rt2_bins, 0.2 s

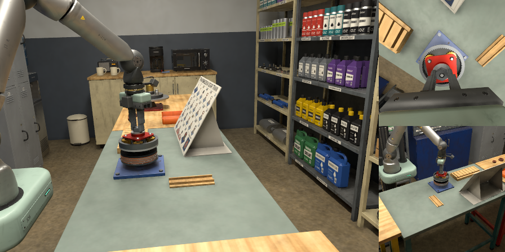R 401 301 971, 0 0 -100, 70 -71 0, 27. Base. Camera 474 -727 1247, 10 96 -26, 99 -11 -3

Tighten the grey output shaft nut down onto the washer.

0 128 128 128 128 128 128 157 128 128 128
